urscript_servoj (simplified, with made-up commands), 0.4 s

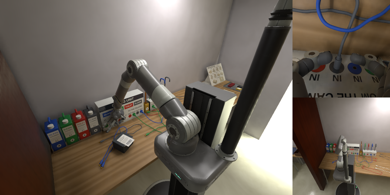R joints 88 57 4 88 -5 29 -104, 136 -644 53, 9 -16 -98, 99 14 7, 34, tips 0 -29 158, 30 114 166, 0 27 159, -30 121 160. Torso joints 862. Base. Camera 448 278 841, -50 -72 -48, -82 58 -1
servoj([1.5431, 0.9946, 0.0783, 1.5419, -0.0915, 0.5134, -1.8075])
rq_move(199)
set_thumb([0.000, -0.029, 0.158])
set_index([0.030, 0.114, 0.166])
set_middle([0.000, 0.027, 0.159])
set_ring([-0.030, 0.121, 0.160])
set_torso([0.862])
set_base([0.000, 0.000, 0.0000])

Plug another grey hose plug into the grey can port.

servoj([1.5593, 0.8994, 0.0884, 1.6265, -0.0925, 0.5368, -1.8125])
rq_move(192)
set_thumb([0.000, -0.031, 0.158])
set_index([0.030, 0.120, 0.161])
set_middle([0.000, 0.029, 0.160])
set_ring([-0.030, 0.124, 0.157])
set_base([0.000, 0.000, -0.0001])
